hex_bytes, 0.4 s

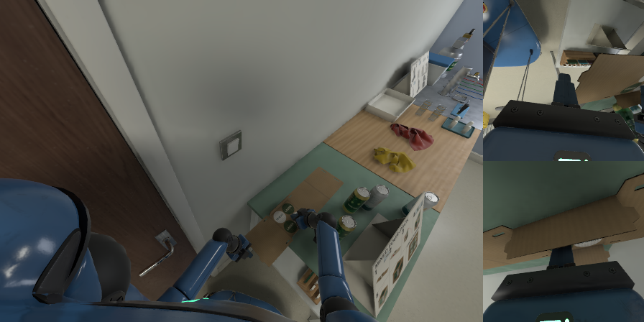R 260 899 399, -29 84 46, -84 0 -54, 0. L 34 928 237, 47 88 -2, 66 -34 68, 0. Base. Camera 918, 0 76 65, 100 0 0

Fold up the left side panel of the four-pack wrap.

800800800800800800FEC7869466E8800800800FEA800800800
